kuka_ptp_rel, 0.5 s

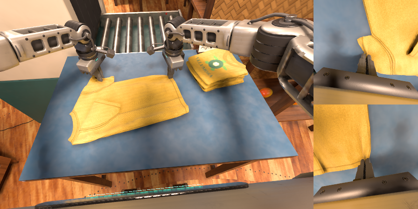R joints 78 13 -100 51 -91 73 -62, 561 -107 15, 0 1 -100, 98 20 0, 2. L joints 79 24 -101 53 -89 70 -81, 572 203 14, 1 -1 -100, -93 36 -2, 4. Torso joints 439. Base. Head -5 57. Camera 108 -6 479, 54 -5 -84, -9 -100 0

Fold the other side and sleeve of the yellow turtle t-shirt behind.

R: PTP_REL {A1 0.11, A2 0.51, A3 -0.21, A4 1.23, A5 -0.26, A6 0.02, A7 0.77}
R: GRIP(4.0)
L: PTP_REL {A1 0.07, A2 0.17, A3 -0.12, A4 0.40, A5 -0.13, A6 0.13, A7 0.27}
